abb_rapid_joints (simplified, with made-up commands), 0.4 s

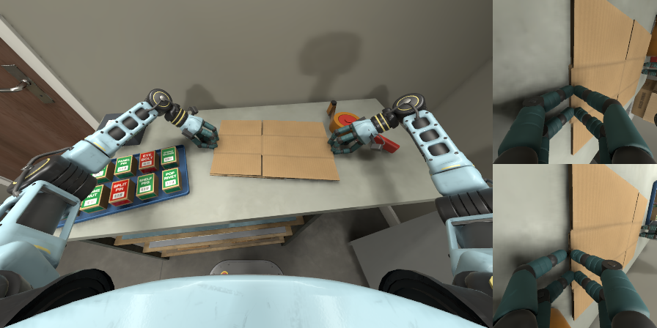R joints 46 51 -33 65 -80 93 95, 533 -323 24, 3 66 -75, 4 75 66, 4, tips 19 -19 130, 19 2 129, -19 5 130, -19 -8 131. L joints 62 38 -63 70 -74 75 -72, 557 123 17, -4 -67 -75, -4 -74 67, 0, tips 19 5 131, 19 -8 130, -19 -8 130, -19 6 130. Torso joints 660. Base. Head 0 55. Camera 125 -1 489, 57 0 -82, 0 -100 0
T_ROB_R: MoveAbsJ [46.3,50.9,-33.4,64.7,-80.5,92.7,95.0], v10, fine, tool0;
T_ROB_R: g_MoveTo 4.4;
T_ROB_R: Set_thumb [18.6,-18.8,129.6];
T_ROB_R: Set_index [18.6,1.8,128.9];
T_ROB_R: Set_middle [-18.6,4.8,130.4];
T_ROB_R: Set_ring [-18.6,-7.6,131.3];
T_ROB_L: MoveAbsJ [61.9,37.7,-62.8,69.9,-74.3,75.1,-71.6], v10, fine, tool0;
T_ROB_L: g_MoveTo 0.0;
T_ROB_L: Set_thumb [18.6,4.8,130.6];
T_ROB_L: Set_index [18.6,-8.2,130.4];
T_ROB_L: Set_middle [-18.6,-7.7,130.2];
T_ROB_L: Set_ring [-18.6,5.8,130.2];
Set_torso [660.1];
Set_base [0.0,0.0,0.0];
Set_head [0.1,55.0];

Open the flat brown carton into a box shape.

T_ROB_R: MoveAbsJ [49.6,52.2,-32.5,70.1,-78.7,95.4,102.1], v150, fine, tool0;
T_ROB_R: g_MoveTo 3.7;
T_ROB_R: Set_thumb [18.6,-18.2,130.3];
T_ROB_R: Set_index [18.6,3.4,129.9];
T_ROB_R: Set_middle [-18.6,3.6,129.5];
T_ROB_R: Set_ring [-18.6,-4.7,129.4];
T_ROB_L: MoveAbsJ [61.8,37.8,-62.8,70.2,-74.2,74.8,-71.5], v10, fine, tool0;
T_ROB_L: Set_thumb [18.6,0.8,129.6];
T_ROB_L: Set_index [18.6,-4.9,128.9];
T_ROB_L: Set_middle [-18.6,-4.0,128.8];
T_ROB_L: Set_ring [-18.6,2.8,128.9];
